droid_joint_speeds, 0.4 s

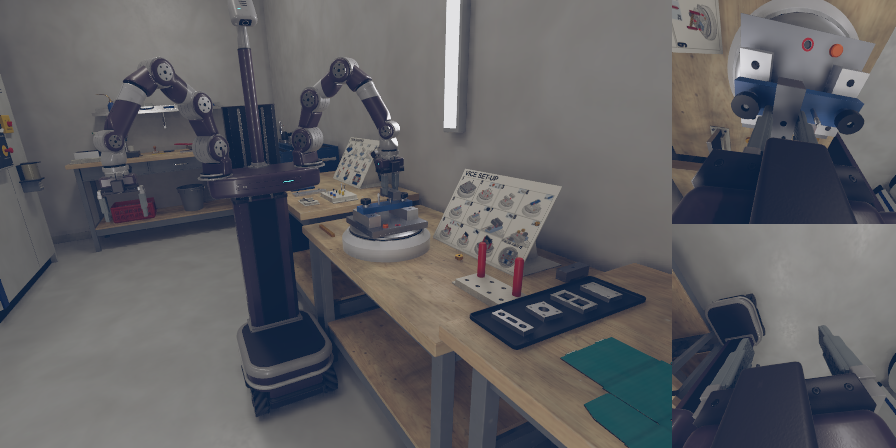R joints 54 13 26 103 0 38 -54, 270 -479 255, 0 0 -100, 0 -100 0, 94. L joints 40 19 25 106 0 31 -39, 331 416 216, 0 0 -100, 0 -100 0, 32. Torso joints 730. Base. Camera 1553 -272 537, -89 34 -30, 37 93 -6

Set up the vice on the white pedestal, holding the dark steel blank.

[0.00, 0.00, 0.00, 0.00, 0.00, 0.00, 0.00, 0.00, 0.01, 0.04, 0.03, -0.01, 0.00, -0.06, 0.00, 0.99, 0.000, 0.000, 0.000, 0.000]
